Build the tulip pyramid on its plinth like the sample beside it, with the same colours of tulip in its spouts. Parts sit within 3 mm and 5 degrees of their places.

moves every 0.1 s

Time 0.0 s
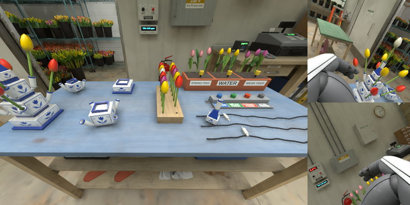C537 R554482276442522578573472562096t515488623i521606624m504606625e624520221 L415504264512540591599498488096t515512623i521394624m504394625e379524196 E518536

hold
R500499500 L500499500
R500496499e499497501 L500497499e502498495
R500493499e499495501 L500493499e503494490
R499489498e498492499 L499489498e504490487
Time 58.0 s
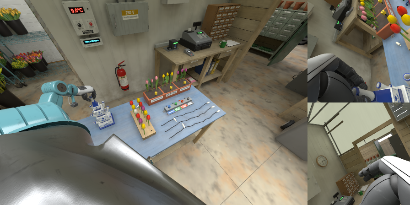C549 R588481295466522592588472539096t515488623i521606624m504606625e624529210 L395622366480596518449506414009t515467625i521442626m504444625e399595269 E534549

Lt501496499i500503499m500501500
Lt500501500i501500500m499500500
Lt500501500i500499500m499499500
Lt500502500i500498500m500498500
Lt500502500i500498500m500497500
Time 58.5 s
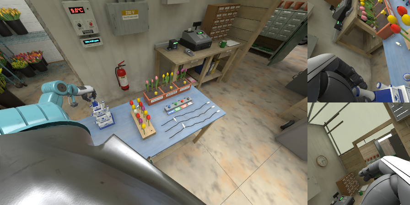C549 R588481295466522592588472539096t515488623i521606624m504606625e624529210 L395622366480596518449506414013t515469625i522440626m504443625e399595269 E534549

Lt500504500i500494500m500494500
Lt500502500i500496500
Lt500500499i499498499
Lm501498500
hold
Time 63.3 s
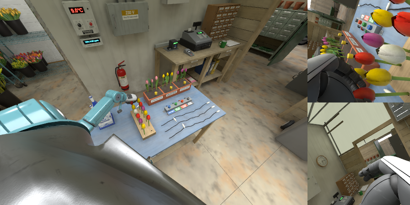C549 R588481295466522592588472539096t515488623i521606624m504606625e624529210 L454649382478589540412500452020t515472625i521437625m504436625e415602288 E534549

L500477500e496497503
L499480500e496496503
L500485500e497497503
L500491500e498499502
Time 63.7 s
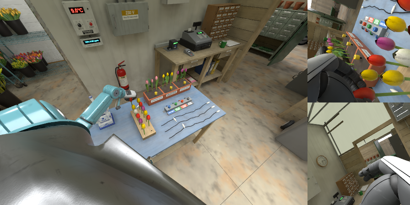C549 R588481295466522592588472539096t515488623i521606624m504606625e624529210 L454640382478589540412500452019t515471625i521437625m504437625e414601289 E534549

Le500500501
hold
hold
L491493504498497499500
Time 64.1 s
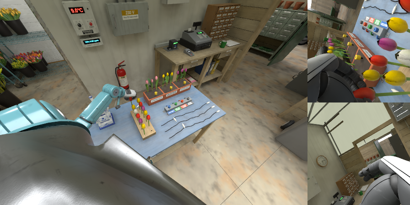C549 R588481295466522592588472539096t515488623i521606624m504606625e624529210 L454640382478589540412500452019t515471625i521437625m504437625e414601289 E534549

L481485510497494498500
L468479516496490497500
L459477520495487496500
L454475523494486495500
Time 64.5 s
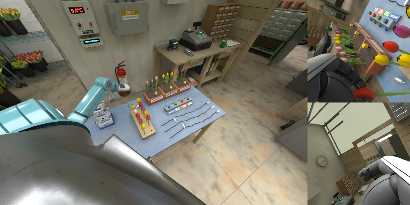C549 R588481295466522592588472539096t515488623i521606624m504606625e624529210 L441632388478592532420501441019t515471625i521437625m504437625e410597294 E534549

L453475523494486495500
L453475523494485496500
L453476522495485496500
L451478519494484495500
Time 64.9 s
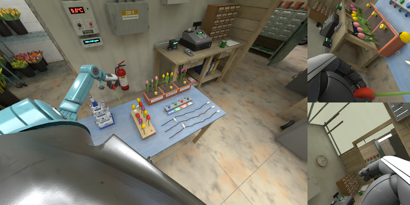C549 R588481295466522592588472539096t515488623i521606624m504606625e624529210 L423622396479596520432500427019t515471625i521437625m504437625e406588303 E534549

L448481514494484495500
L445486507494483496500
L444492500493483496500
L445498492493483495500
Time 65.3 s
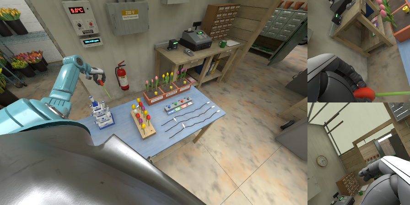C549 R588481295466522592588472539096t515488623i521606624m504606625e624529210 L398615400484599504454497411019t515471625i521437625m504437625e402579308 E534549

L446503485494484495500
L447508480494484496500
L449511477494485496500
L450512476494485496500
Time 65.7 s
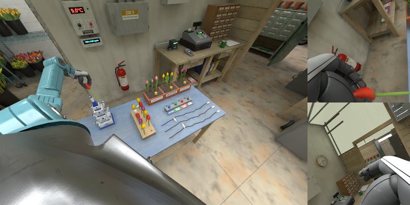C549 R588481295466522592588472539096t515488623i521606624m504606625e624529210 L378617393491599494473492404019t515471625i521437625m504437625e397574307 E534549

L451513476494485497500
L454514477494486497500
L461515479495488497500
L478515485497491498500
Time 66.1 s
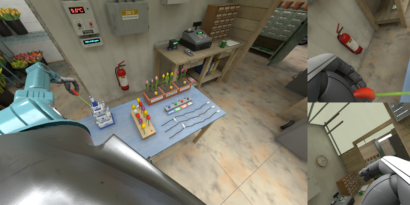C549 R588481295466522592588472539096t515488623i521606624m504606625e624529210 L359623382500599485493485401019t515471625i521437625m504437625e394568308 E534549

L494516492498494499500
L501511497
hold
L500500500
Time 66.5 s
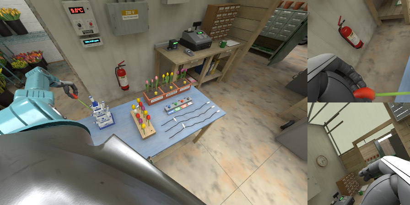C549 R588481295466522592588472539096t515488623i521606624m504606625e624529210 L355628379503598482500482402019t515471625i521437625m504437625e394568308 E534549

hold
L500500500
L501502500499500501500
L501503500
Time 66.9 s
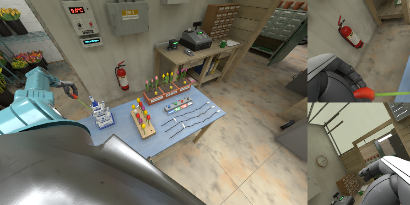C549 R588481295466522592588472539096t515488623i521606624m504606625e624529210 L355629378503598482500482402019t515471625i521437625m504437625e394569308 E534549

L502505500
L503507499
L504508499
L504507498
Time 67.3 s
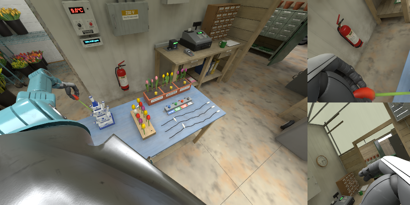C549 R588481295466522592588472539096t515488623i521606624m504606625e624529210 L357631378502598481500481402019t515471625i521437625m504437625e395571307 E534549

L503504499
L501501500
hold
hold
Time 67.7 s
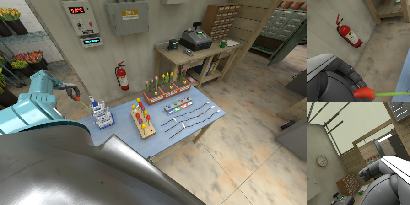C549 R588481295466522592588472539096t515488623i521606624m504606625e624529210 L357632378502598481500481402019t515471625i521437625m504437625e395572306 E534549

L503505499
L505510498
L507512497
L507511498501500500500
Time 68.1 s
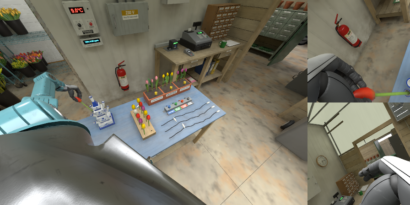C549 R588481295466522592588472539096t515488623i521606624m504606625e624529210 L360636377502598482500482402019t515471625i521437625m504437625e396574305 E534549

L506511498
L505510499
L503506499
Lt500497499i500502500m500501500
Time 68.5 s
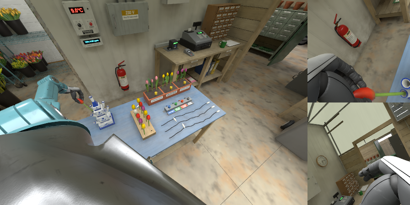C549 R588481295466522592588472539096t515488623i521606624m504606625e624529210 L361639377502598482500482402019t515471625i521437625m504437625e397577303 E534549

Lt500499500i500501500
Lt500501500i500499500m500499500
L500501500t500501500i500498500m500498500
Lt500502500i500497500m500497500
Lt500503500i500497500m500497500
Lt500504500i500496500m500495500
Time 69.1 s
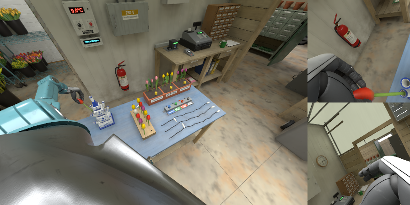C549 R588481295466522592588472539096t515488623i521606624m504606625e624529210 L361640377502598482500482402023t515473625i521435626m504435625e397578303 E534549

Lt500503500i500496500
Lt500501500
hold
hold
hold
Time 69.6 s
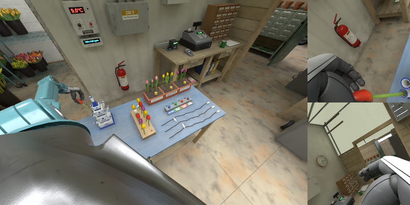C549 R588481295466522592588472539096t515488623i521606624m504606625e624529210 L361640377502598482500482402030t515476625i521431626m504430626e397578303 E534549

L495490502t500504500i500496500m500496500
L491480503t500502500i500498500m500499500
L495474504501503501500t500503500i500498500m500498500
L505474504502505502500
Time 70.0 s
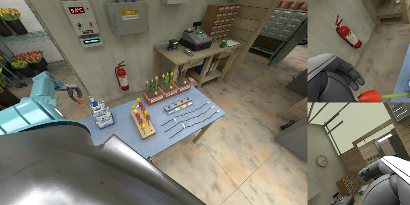C549 R588481295466522592588472539096t515488623i521606624m504606625e624529210 L359633378502599483499483401035t515478625i522428626m504428626e395574304 E534549

L524484508503509502500
L542497512504512503500
L551504515505513504500
L553505516505514504500
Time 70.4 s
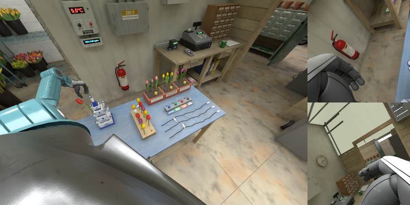C549 R588481295466522592588472539096t515488623i521606624m504606625e624529210 L371629382495599488486487402036t515479625i522428626m504428626e397581300 E534549

L552504516506514504500
L552504515506514504500
L552504513505514503500
L552504511505514503500
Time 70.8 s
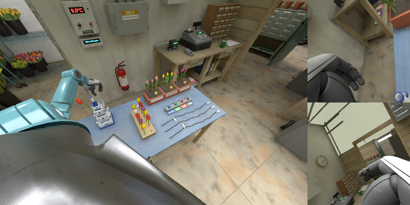C549 R588481295466522592588472539096t515488623i521606624m504606625e624529210 L396631390486599499465494407036t515479625i522428626m504428626e403588299 E534549

L552504508506514504500
L553504504506514504500e516515498
L554504500505514504500
L554505496505514504500
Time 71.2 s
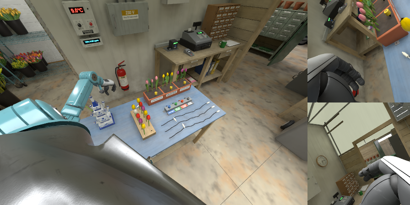C549 R588481295466522592588472539096t515488623i521606624m504606625e624529210 L418633393480598510446498416036t515479625i522428626m504428626e409593298 E534549

L553504493506514503500
L552504489506514503500
L551504486505514504500
L551505485505514504500
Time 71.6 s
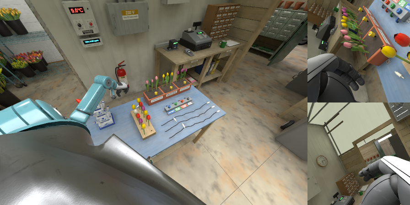C549 R588481295466522592588472539096t515488623i521606624m504606625e624529210 L438634390478595521432500427036t515479625i522428626m504428626e414598295 E534549

L551505484505514504500
L550504484505513504500
L549504484505513503500e516510496
L545504486504512503500e516509497
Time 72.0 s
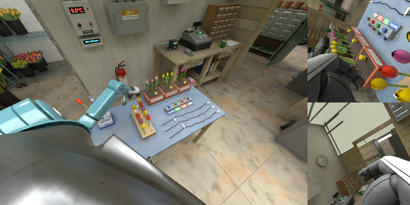C549 R588481295466522592588472539096t515488623i521606624m504606625e624529210 L460636383477592532419500442036t515479625i522428626m504428626e419602293 E534549

L533505490503509502500
L520506494502506501500
L509504497
L503502499500501500500
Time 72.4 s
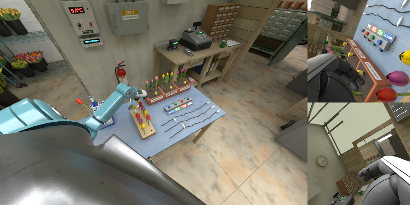C549 R588481295466522592588472539096t515488623i521606624m504606625e624529210 L473638380479590539412500452036t515479625i522428626m504428626e423604292 E534549

L500501500500501500500
L500500500
L499502500
L499510499
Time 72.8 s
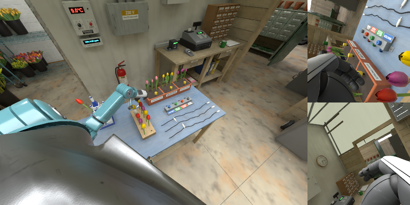C549 R588481295466522592588472539096t515488623i521606624m504606625e624529210 L473638380479589539412500453036t515479625i522428626m504428626e422604292 E534549

L499519499500500501500t500496500i500503500m500503500
L499523499t500494499m500502499
L500523499t500497500m500502500
L500521499501500500500m500502500
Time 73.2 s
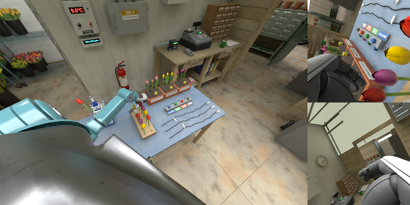C549 R588481295466522592588472539096t515488623i521606624m504606625e624529210 L472646380478589539412499453030t515475624i522431626m504430625e424605291 E534549

L500518500m500501500
L500511500
hold
hold
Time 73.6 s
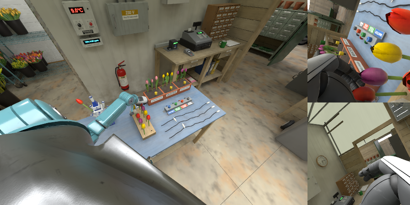C549 R588481295466522592588472539096t515488623i521606624m504606625e624529210 L472652379478589540412500453030t515476625i521431626m504431625e424606290 E534549

Lt500496500i500503500m500502500
Lt500494500i500506500m500504500
Lt500494500m500504500
Lt500494500i500506500m500505501
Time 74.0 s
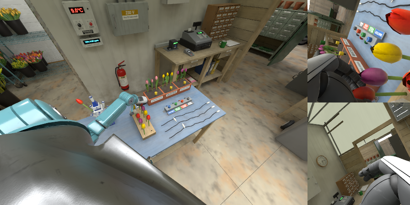C549 R588481295466522592588472539096t515488623i521606624m504606625e624529210 L473652379478589540412500453023t515472625i522434626m504433625e424606290 E534549

Lt500499499i500500499m500505500
Lt501494499i499504499m500500499
L500499500t501494498m500499499
L500492500
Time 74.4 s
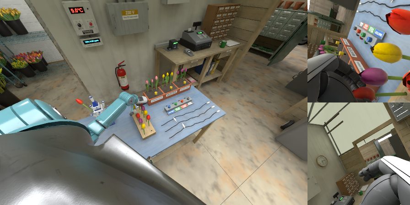C549 R588481295466522592588472539096t515488623i521606624m504606625e624529210 L473652379478589540412500453021t515471625i521436626m504435625e424606290 E534549

L500484500i500503499
L499479500
L499477500
L500480500
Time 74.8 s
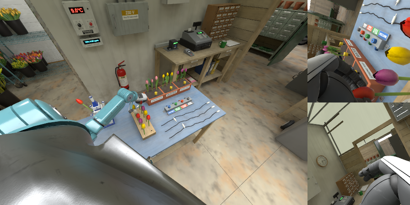C549 R588481295466522592588472539096t515488623i521606624m504606625e624529210 L472644379478589540412500453020t515470624i521436625m504434625e422605291 E534549

L501484500e501500502
L500491500t500497499
hold
hold
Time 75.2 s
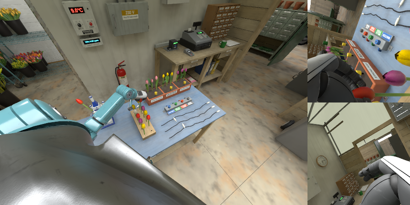C549 R588481295466522592588472539096t515488623i521606624m504606625e624529210 L472639379478589540412500453020t515470624i521436625m504434625e422605291 E534549

hold
L493495505498498501500
L484490510496495502500
L472487516495492503500
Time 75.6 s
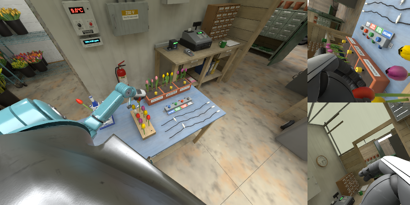C549 R588481295466522592588472539096t515488623i521606624m504606625e624529210 L469637381476590537414497450020t515470624i521436625m504434625e422603294 E534549

L463486521493491504500
L458486524492490505500
L458486524492489505500
L458485524492488505500
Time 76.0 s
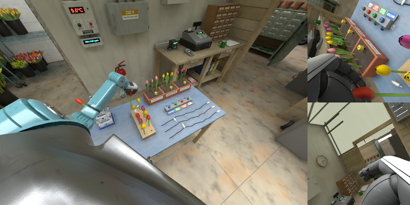C549 R588481295466522592588472539096t515488623i521606624m504606625e624529210 L454632389467591525421487440020t515470624i521436625m504434625e419597303 E534549

L458485524492489505500
L457486525492489505500
L457486525492489505500
L457486525492489506500
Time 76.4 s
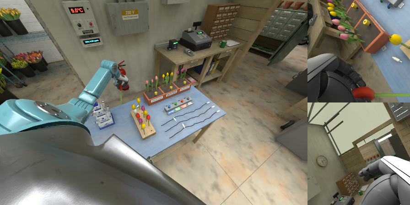C549 R588481295466522592588472539096t515488623i521606624m504606625e624529210 L433626400457590505435473429020t515470624i521436625m504434625e418587315 E534549

L458486524492489506500
L458489523492489505500
L459494519492489505500
L467506508493491505500
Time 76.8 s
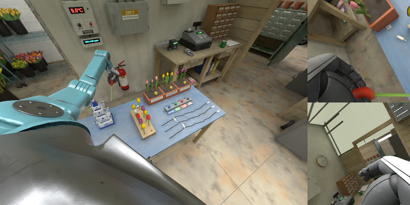C549 R588481295466522592588472539096t515488623i521606624m504606625e624529210 L414621408451586486450459424020t515470624i521436625m504434625e423572328 E534549

L478516499495493504500
L488520494497495503500
L494517493499497502500
L498511495
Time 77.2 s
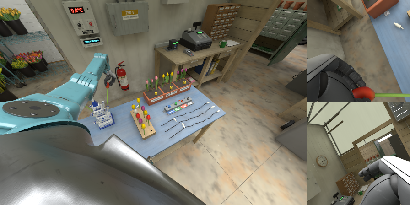C549 R588481295466522592588472539096t515488623i521606624m504606625e624529210 L408628406449583477458453423020t515470624i521436625m504434625e425570330 E534549

hold
hold
hold
L500502499501500500500
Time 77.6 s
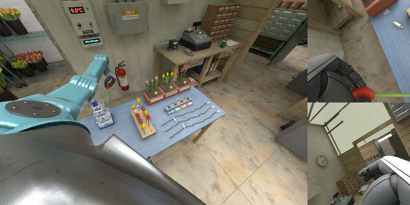C549 R588481295466522592588472539096t515488623i521606624m504606625e624529210 L408629406449583477458453423020t515470624i521436625m504434625e425571329 E534549

L500504497503501501500
L499506496
L499507495
L499507496
